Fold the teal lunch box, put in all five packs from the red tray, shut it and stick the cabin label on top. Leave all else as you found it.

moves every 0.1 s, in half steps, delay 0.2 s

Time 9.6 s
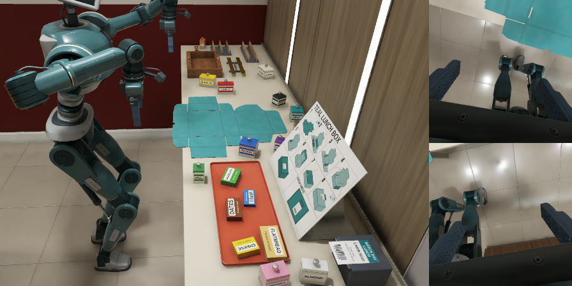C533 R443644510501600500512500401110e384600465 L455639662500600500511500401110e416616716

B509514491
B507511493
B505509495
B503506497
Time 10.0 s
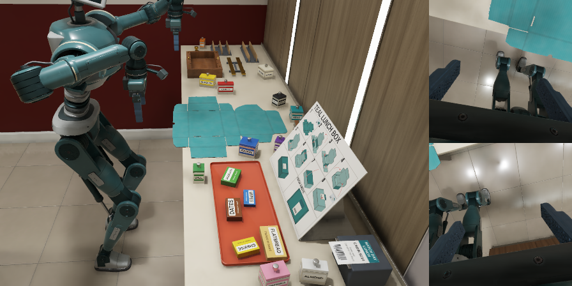C533 R444644516501600500509500400110e383600472 L461639667500600500508500400110e424616723

hold
hold
hold
E491505
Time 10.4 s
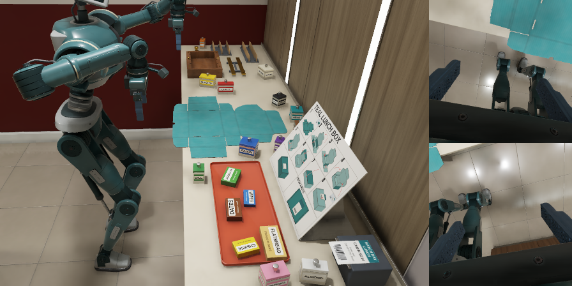C533 R444644518501600500508500400110e383600475 L463639669500600500507500400110e427616725

E467519
E435537
E409553
E399558
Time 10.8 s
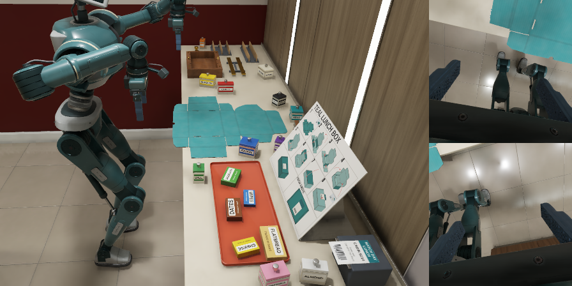C533 R444644518501600500508500400110e383600475 L463639669500600500507500400110e427616725

E411552
E441534
hold
hold
